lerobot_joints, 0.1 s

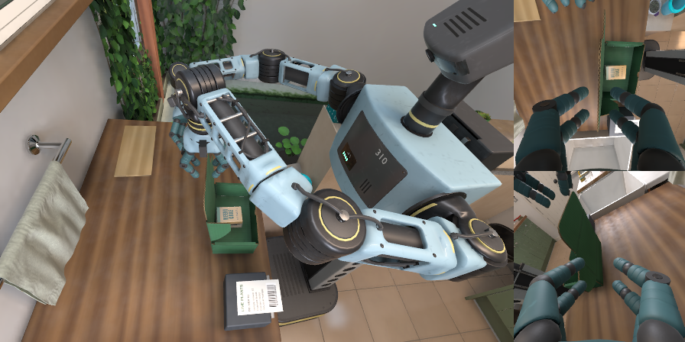R joints 70 57 -76 70 140 -84 27, 512 -232 194, -12 85 -51, 89 -14 -44, 38, tips 19 -27 131, 19 27 131, -19 27 131, -19 -27 131. L joints 98 -5 -81 58 95 -102 58, 486 -73 277, -6 0 -100, -99 11 6, 29, tips 19 22 131, 19 -22 131, -19 -23 131, -19 23 131. Torso joints 729. Base. Camera 523 307 743, -27 -59 -76, -96 20 18
{"right_j1.pos": 70.0, "right_j2.pos": 57.0, "right_j3.pos": -75.6, "right_j4.pos": 69.7, "right_j5.pos": 140.4, "right_j6.pos": -83.6, "right_j7.pos": 27.4, "right_grip.pos": 34, "right_thumb_x.pos": 19.0, "right_thumb_y.pos": -27.1, "right_thumb_z.pos": 130.9, "right_index_x.pos": 18.6, "right_index_y.pos": 27.1, "right_index_z.pos": 131.1, "right_middle_x.pos": -18.6, "right_middle_y.pos": 27.1, "right_middle_z.pos": 130.8, "right_ring_x.pos": -18.6, "right_ring_y.pos": -27.0, "right_ring_z.pos": 130.7, "left_j1.pos": 97.7, "left_j2.pos": -4.7, "left_j3.pos": -80.8, "left_j4.pos": 58.4, "left_j5.pos": 95.0, "left_j6.pos": -102.5, "left_j7.pos": 58.2, "left_grip.pos": 26, "left_thumb_x.pos": 18.5, "left_thumb_y.pos": 22.3, "left_thumb_z.pos": 131.0, "left_index_x.pos": 18.6, "left_index_y.pos": -22.4, "left_index_z.pos": 131.1, "left_middle_x.pos": -18.6, "left_middle_y.pos": -22.7, "left_middle_z.pos": 131.0, "left_ring_x.pos": -18.6, "left_ring_y.pos": 22.6, "left_ring_z.pos": 130.9, "t1.pos": 729.4, "forward.pos": 0.0, "left.pos": 0.0, "turn_left.pos": 0.0}

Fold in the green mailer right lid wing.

{"right_j1.pos": 55.2, "right_j2.pos": 55.2, "right_j3.pos": -71.0, "right_j4.pos": 58.2, "right_j5.pos": 154.4, "right_j6.pos": -84.5, "right_j7.pos": 11.4, "right_grip.pos": 34, "right_thumb_x.pos": 19.0, "right_thumb_y.pos": -27.2, "right_thumb_z.pos": 130.9, "right_index_x.pos": 18.6, "right_index_y.pos": 26.7, "right_index_z.pos": 131.1, "right_middle_x.pos": -18.6, "right_middle_y.pos": 27.4, "right_middle_z.pos": 130.8, "right_ring_x.pos": -18.6, "right_ring_y.pos": -26.4, "right_ring_z.pos": 130.7, "left_j1.pos": 97.7, "left_j2.pos": -5.2, "left_j3.pos": -80.9, "left_j4.pos": 57.6, "left_j5.pos": 94.7, "left_j6.pos": -102.4, "left_j7.pos": 57.9, "left_grip.pos": 26, "left_thumb_x.pos": 18.5, "left_thumb_y.pos": 22.3, "left_thumb_z.pos": 131.1, "left_index_x.pos": 18.6, "left_index_y.pos": -22.1, "left_index_z.pos": 130.8, "left_middle_x.pos": -18.6, "left_middle_y.pos": -22.1, "left_middle_z.pos": 130.3, "left_ring_x.pos": -18.6, "left_ring_y.pos": 22.7, "left_ring_z.pos": 131.3, "t1.pos": 729.4, "forward.pos": 0.0, "left.pos": 0.0, "turn_left.pos": 0.0}
